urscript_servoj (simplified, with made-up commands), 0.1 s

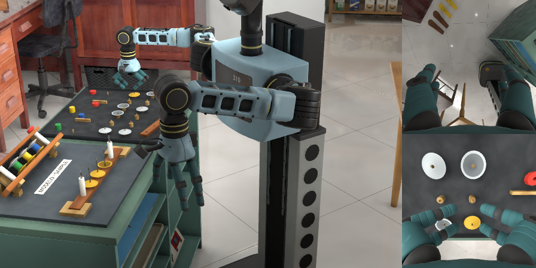R joints 99 125 -97 82 86 -90 0, 147 -700 63, 1 2 -100, 74 -67 -1, 32, tips 19 -24 109, 19 24 109, -19 25 109, -19 -24 109. L joints 125 53 -111 68 -74 105 -77, 518 402 276, 0 0 -100, 0 -100 0, 112, tips 19 66 131, 19 -66 131, -19 -66 131, -19 66 131. Torso joints 606. Base. Camera 1031 1414 947, -45 -78 -43, -86 50 -2
right: servoj([1.7255, 2.1768, -1.6987, 1.4296, 1.4996, -1.5627, -0.0022])
right: rq_move(181)
right: set_thumb([0.019, -0.024, 0.109])
right: set_index([0.019, 0.024, 0.109])
right: set_middle([-0.019, 0.025, 0.109])
right: set_ring([-0.019, -0.024, 0.109])
left: servoj([2.1785, 0.9325, -1.9299, 1.1836, -1.2962, 1.8338, -1.3472])
left: rq_move(0)
left: set_thumb([0.019, 0.066, 0.131])
left: set_index([0.019, -0.066, 0.131])
left: set_middle([-0.019, -0.066, 0.131])
left: set_ring([-0.019, 0.066, 0.131])
set_torso([0.606])
set_base([0.000, 0.000, 0.0000])

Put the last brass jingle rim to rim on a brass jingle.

right: servoj([1.7326, 2.1168, -1.7442, 1.1899, 1.5048, -1.5074, -0.1781])
right: set_thumb([0.019, -0.025, 0.109])
right: set_middle([-0.019, 0.024, 0.109])
left: servoj([2.1784, 0.9319, -1.9299, 1.1827, -1.2964, 1.8340, -1.3477])
set_base([0.000, 0.000, 0.0002])
